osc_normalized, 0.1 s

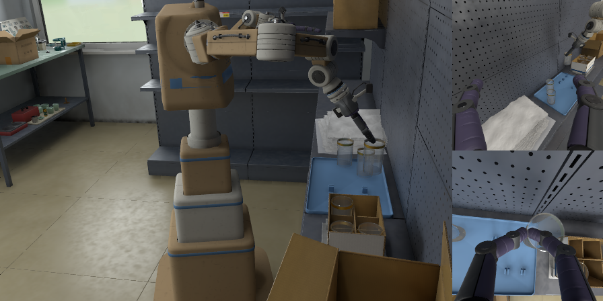R 484 -421 224, 56 -22 -80, -23 -97 11, 0, tips 0 -7 145, 0 6 146. L 420 204 425, 54 -83 -13, -84 -53 -11, 126, tips 0 75 146, 0 -74 147. Base. Camera 30 -1646 723, 3 92 -38, 100 -5 -5

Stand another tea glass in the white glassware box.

[-0.047, -0.137, -0.001, -0.019, 0.002, -0.046, 1.00, 0.000, 0.000, 0.000, 0.000, 0.000, 0.000, 0.000, 0.000, 0.000, 0.000, 0.000, 0.000, -1.00, 0.000, 0.000, 0.000, 0.000, 0.000, 0.000, 0.000, 0.000, 0.000]
